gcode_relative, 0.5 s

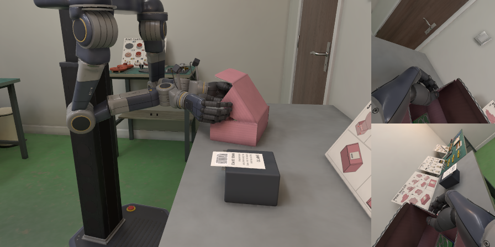R 453 -90 924, 97 25 -5, 24 -96 -10, 12, tips 16 34 125, 22 59 125, 4 61 126, -13 61 121, -27 57 109. L 475 116 927, 91 -41 -5, -41 -91 10, 0, tips 16 -39 124, 22 -54 125, 5 -55 125, -13 -54 121, -27 -51 110. Base. Camera 587 -973 1158, -28 91 -32, 96 29 -1

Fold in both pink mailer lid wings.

T1 G91 G1 X-5.1 Y-0.2 Z-0.5 A-0.4 B0.1 C0.2 S19.2
T1 M100 (thumb) -0.8 -3.1 0.0
T1 M100 (index) -0.5 3.0 0.6
T1 M100 (middle) 0.0 3.6 -0.7
T1 M100 (ring) -0.1 3.6 1.0
T1 M100 (little) 1.0 9.2 -1.0
